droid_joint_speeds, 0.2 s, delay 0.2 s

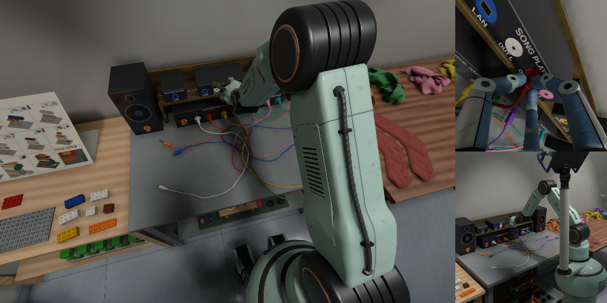R joints -2 35 107 9 -30 55, 678 10 163, 86 -4 -50, 21 -88 43, 12, tips 0 -17 145, 7 4 143, -15 10 146. Torso joints 260. Base. Head -15 58. Camera 40 192 714, 51 -14 -85, -26 -97 0

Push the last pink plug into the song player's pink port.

[0.00, -0.01, 0.02, 0.00, -0.01, 0.00, 0.85, 0.000, 0.000, 0.000, 0.005, 0.003, 0.007, -0.005, -0.007, 0.005, 0.000, 0.000, 0.000, 0.00, 0.00, 0.00]
